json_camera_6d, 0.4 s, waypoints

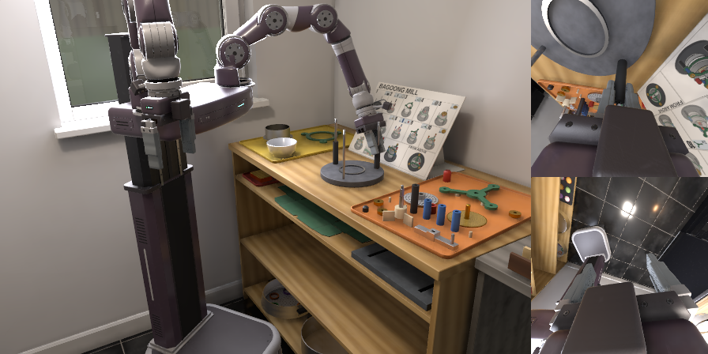R -189 -46 899, 5 93 36, -48 34 -81, 94. L 389 -93 1516, 28 96 -3, 85 -23 47, 20. Base. Camera 572, -5 -93 -36
{"right": {"position": [-0.189, -0.046, 0.899], "rotation": [0.876, 0.136, -0.463, -0.480, 0.339, -0.809], "gripper": 0.094}, "left": {"position": [0.389, -0.093, 1.516], "rotation": [-0.442, 0.160, 0.883, 0.853, -0.231, 0.468], "gripper": 0.020}, "base": [0.000, 0.000, 0.000]}

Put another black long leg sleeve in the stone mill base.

{"right": {"position": [-0.190, -0.046, 0.899], "rotation": [0.876, 0.135, -0.463, -0.480, 0.340, -0.809], "gripper": 0.094}, "left": {"position": [0.388, -0.088, 1.517], "rotation": [-0.440, 0.160, 0.884, 0.854, -0.230, 0.467], "gripper": 0.000}, "base": [0.000, 0.000, 0.000]}
